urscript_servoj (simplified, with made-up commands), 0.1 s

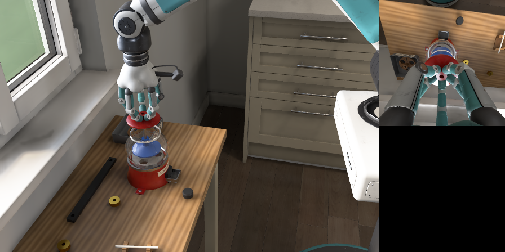R joints 2 33 88 0 59 -36, 654 -18 210, 0 0 -100, 82 57 0, 17, tips 0 -16 146, 14 -5 145, 9 13 145, -10 14 146, -16 -6 146. Torso joints 654. Base. Camera 384 862 801, 14 -81 -57, -99 -14 -4
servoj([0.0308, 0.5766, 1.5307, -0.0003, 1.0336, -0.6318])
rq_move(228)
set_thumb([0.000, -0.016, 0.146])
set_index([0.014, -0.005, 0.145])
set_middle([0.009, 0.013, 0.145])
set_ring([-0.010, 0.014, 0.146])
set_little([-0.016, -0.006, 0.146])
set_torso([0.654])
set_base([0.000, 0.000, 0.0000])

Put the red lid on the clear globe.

servoj([0.0320, 0.5792, 1.5319, -0.0003, 1.0297, -0.6331])
rq_move(252)
set_thumb([0.000, 0.004, 0.134])
set_index([-0.009, 0.005, 0.128])
set_middle([-0.005, -0.009, 0.127])
set_ring([0.004, -0.011, 0.127])
set_little([0.010, 0.002, 0.127])
